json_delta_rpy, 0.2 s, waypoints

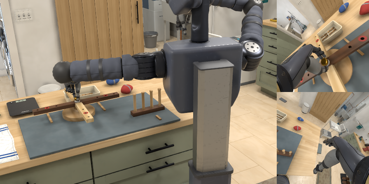R 466 -45 1353, 0 0 -100, 100 0 0, 96, tips 15 -12 123, 21 106 124, 4 106 125, -13 107 122, -28 104 102. L 529 527 1019, 0 0 -100, -98 -21 0, 32, tips 15 -23 125, 24 -70 125, 7 -70 125, -10 -40 66, -22 -39 59. Base. Camera -1292 456 1771, 91 -13 -38, -16 -99 -5

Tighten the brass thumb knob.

{"right": {"position": {"x": 0.5, "y": -0.3, "z": -0.2}}, "left": {"position": {"x": 0.7, "y": 0.5, "z": 0.0}, "rotation": {"roll": 0.0, "pitch": 0.0, "yaw": 18.1}, "thumb": {"thumb_x": 0.2, "thumb_y": -0.1, "thumb_z": 0.0}, "index": {"index_x": 0.0, "index_y": 0.7, "index_z": 0.1}, "ring": {"ring_x": -0.1, "ring_y": 0.2, "ring_z": -0.6}, "little": {"little_x": 1.0, "little_y": -0.1, "little_z": -0.1}}}
